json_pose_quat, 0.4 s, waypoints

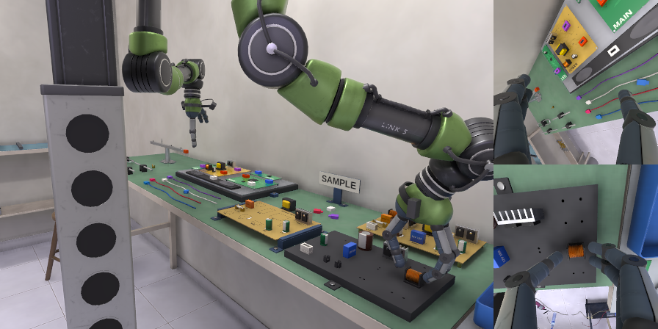R 387 -379 52, 0 0 -100, 19 -98 0, 38, tips 0 -28 145, 12 27 146, -12 27 146. L 295 491 222, 33 43 -84, -52 -66 -55, 126, tips 0 75 145, 12 -74 147, -12 -74 147. Base. Camera -141 -709 342, 47 86 -19, 88 -47 1
{"right": {"position": [0.387, -0.379, 0.052], "rotation": [0.002, -0.996, -0.094, 0.000], "gripper": 0.038, "thumb": [0.000, -0.028, 0.145], "index": [0.012, 0.027, 0.146], "middle": [-0.012, 0.027, 0.146]}, "left": {"position": [0.295, 0.491, 0.222], "rotation": [0.270, -0.907, 0.311, -0.091], "gripper": 0.126, "thumb": [0.000, 0.075, 0.145], "index": [0.012, -0.074, 0.147], "middle": [-0.012, -0.074, 0.147]}, "base": [0.000, 0.000, 0.000]}

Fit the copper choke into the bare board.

{"right": {"position": [0.386, -0.379, 0.043], "rotation": [0.002, -0.995, -0.096, 0.000], "middle": [-0.012, 0.027, 0.147]}}
